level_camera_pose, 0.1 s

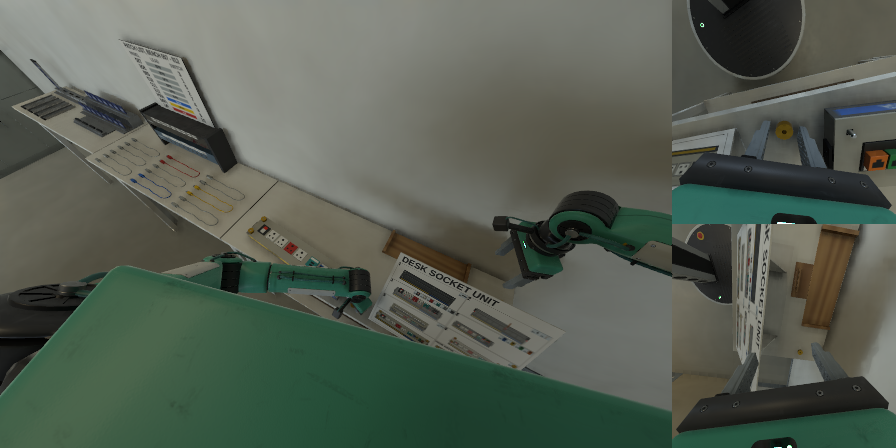R 417 515 226, 0 100 0, 20 0 98, 79. L 64 842 229, 0 100 0, -60 0 80, 40. Base. Head 14 55. Camera 856, 0 82 57, 100 0 0
R604629306500600500520500598079 L516710307500600500440500580040 B500500500 E500500

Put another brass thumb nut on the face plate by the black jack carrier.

L516710307500600500440500580000
